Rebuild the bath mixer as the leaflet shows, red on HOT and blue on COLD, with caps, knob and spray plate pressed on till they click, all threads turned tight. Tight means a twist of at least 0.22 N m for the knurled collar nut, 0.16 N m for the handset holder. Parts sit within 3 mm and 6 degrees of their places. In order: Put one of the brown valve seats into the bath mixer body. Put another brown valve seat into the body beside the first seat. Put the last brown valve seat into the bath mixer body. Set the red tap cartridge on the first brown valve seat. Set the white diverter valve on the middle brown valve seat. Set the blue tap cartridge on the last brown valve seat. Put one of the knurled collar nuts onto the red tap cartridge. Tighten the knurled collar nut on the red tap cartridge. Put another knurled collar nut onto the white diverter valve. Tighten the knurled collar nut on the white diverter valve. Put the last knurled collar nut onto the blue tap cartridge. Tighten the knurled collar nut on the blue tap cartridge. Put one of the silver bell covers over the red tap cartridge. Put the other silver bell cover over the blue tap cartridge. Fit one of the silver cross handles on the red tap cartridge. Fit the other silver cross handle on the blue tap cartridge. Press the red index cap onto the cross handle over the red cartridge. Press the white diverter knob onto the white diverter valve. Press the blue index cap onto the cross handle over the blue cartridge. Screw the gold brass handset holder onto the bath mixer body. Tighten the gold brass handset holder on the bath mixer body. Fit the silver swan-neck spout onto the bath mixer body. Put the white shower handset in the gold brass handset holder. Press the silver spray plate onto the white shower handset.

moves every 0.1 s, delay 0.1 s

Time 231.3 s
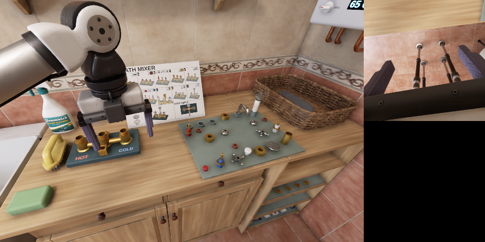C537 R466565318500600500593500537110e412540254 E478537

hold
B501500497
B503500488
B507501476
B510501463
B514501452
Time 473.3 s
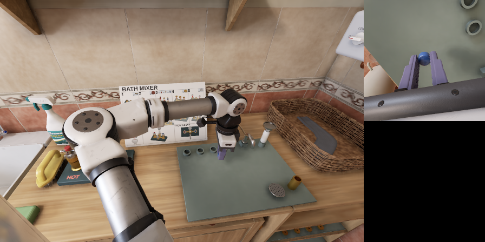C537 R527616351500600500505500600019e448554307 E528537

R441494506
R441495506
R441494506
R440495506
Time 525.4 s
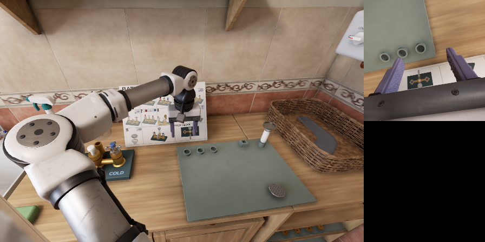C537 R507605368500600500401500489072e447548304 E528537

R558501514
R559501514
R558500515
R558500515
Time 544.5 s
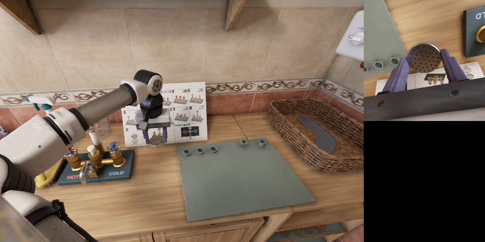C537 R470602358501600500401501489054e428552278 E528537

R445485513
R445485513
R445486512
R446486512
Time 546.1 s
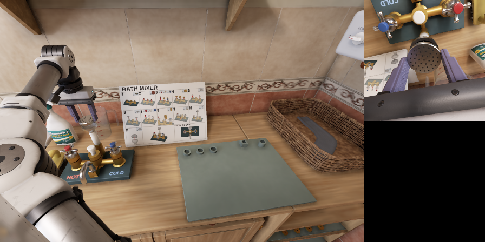C537 R409590372500600500401500489054e433553288 E528537

R500503500
R500508500
R500512500
R500511500
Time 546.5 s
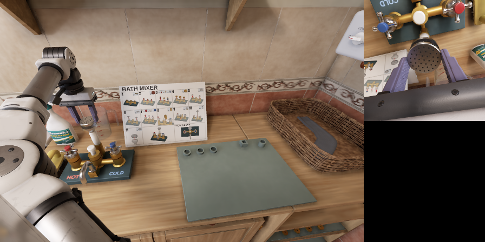C537 R409593372500600500401500489054e432554287 E528537

R500509500
R500508500
R500508500
R500512500
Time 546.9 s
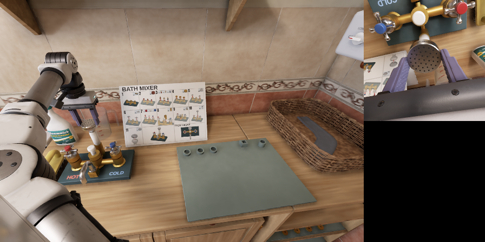C537 R409595373500600501401500489054e431555287 E528537

R500514500
hold
R500510501
R500504501
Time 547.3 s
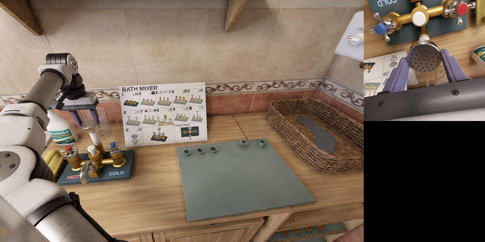C537 R409596373500600501401500489054e431556287 E528537

R500501501
R500500501
hold
hold
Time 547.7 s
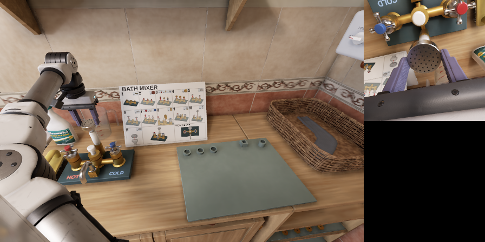C537 R409595372500600500401500489054e432555287 E528537

R500501500500500500510
hold
hold
hold
R500500500
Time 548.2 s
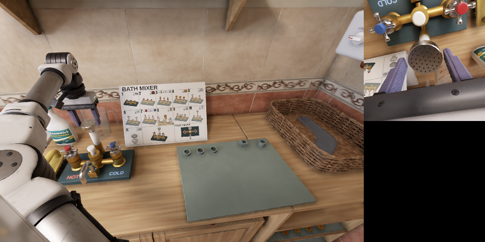C537 R409596372500600500401500489064e432555287 E528537

hold
hold
hold
R500490500500500500525
R500478500
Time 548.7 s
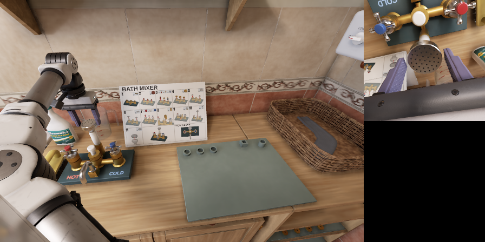C537 R409595372500600500401500489064e432555287 E528537

R500462500
R500455500
R501458501
R501469500
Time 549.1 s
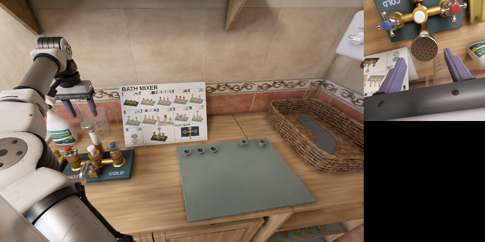C537 R409579373500600500401500489068e437548291 E528537

R500484500
R499493500
hold
hold
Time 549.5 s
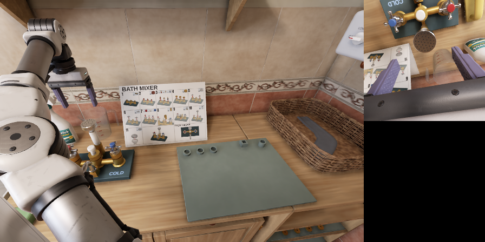C537 R409574372500600500401500489089e439546293 E528537

hold
hold
hold
hold
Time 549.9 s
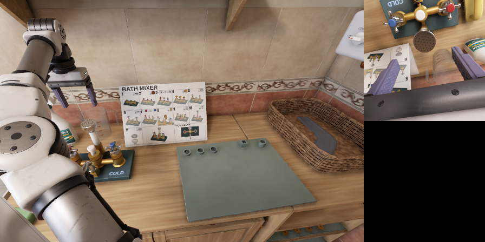C537 R409574372500600500401500489089e439546293 E528537

hold
hold
hold
hold
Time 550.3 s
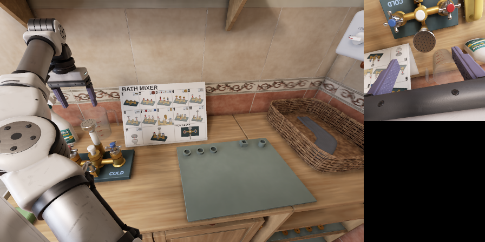C537 R409574372500600500401500489089e439546293 E528537

done
